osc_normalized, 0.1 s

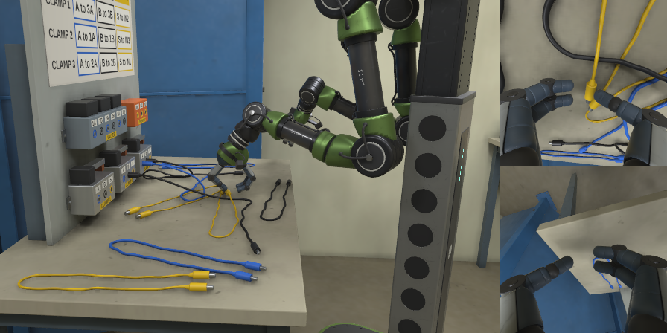R 432 -184 82, 36 13 -92, -34 94 0, 26, tips 0 -22 129, 12 21 131, -12 21 131. L 393 236 15, 11 -11 -99, 72 69 0, 26, tips 0 22 129, 12 -21 130, -12 -21 130. Base. Camera -321 1254 405, 52 -82 -25, -84 -54 1

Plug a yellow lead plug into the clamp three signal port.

[0.000, 0.000, 0.000, 0.000, 0.000, 0.000, 0.58, 0.000, 0.000, 0.000, 0.000, 0.000, 0.000, 0.000, 0.000, 0.000, -0.004, -0.006, -0.021, 0.000, 0.000, 0.000, 0.59, 0.000, 0.000, 0.000, 0.000, 0.000, 0.000, 0.000, 0.000, 0.000, 0.000, 0.000, 0.000]
